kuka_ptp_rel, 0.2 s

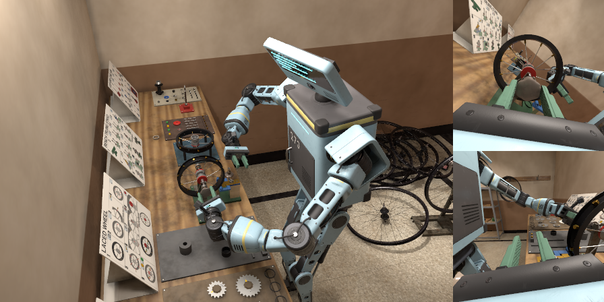R joints 53 67 -82 117 -5 40 -135, 301 -125 163, 0 100 -1, 98 1 20, 32. L joints 61 29 -70 73 -23 51 -76, 496 6 155, -1 -100 -1, -90 1 44, 47. Torso joints 515. Base. Camera 679 1129 1166, -19 -79 -58, -97 24 -1

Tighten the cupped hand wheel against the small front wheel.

L: PTP_REL {A1 -2.01, A2 -0.86, A3 3.78, A4 0.01, A5 -4.19, A6 0.66, A7 -20.48}
L: GRIP(38.2)
